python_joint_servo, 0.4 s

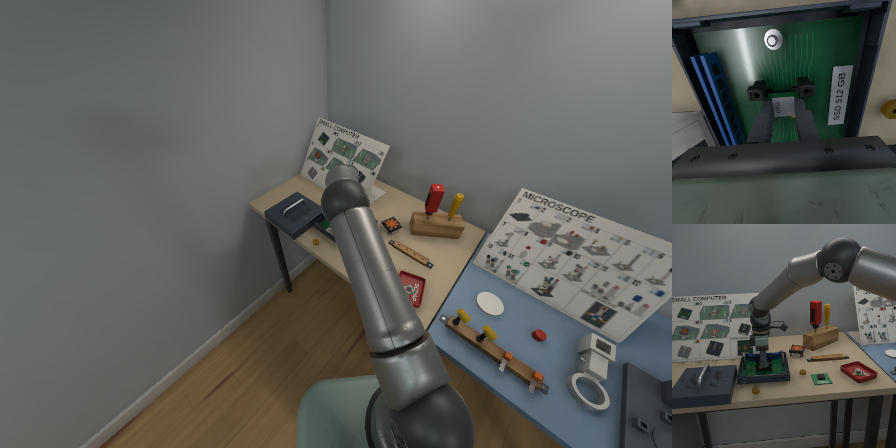R joints -18 64 -29 64 31 59 125, 706 47 38, 0 1 -100, -68 74 0, 25. Torso joints 587. Head -5 46. Camera 13 143 740, 69 -6 -72, -8 -100 0
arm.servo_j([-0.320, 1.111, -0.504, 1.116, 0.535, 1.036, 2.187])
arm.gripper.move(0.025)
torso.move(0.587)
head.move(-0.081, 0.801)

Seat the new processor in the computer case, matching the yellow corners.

arm.servo_j([-0.324, 1.124, -0.508, 1.112, 0.534, 1.030, 2.200])
arm.gripper.move(0.000)
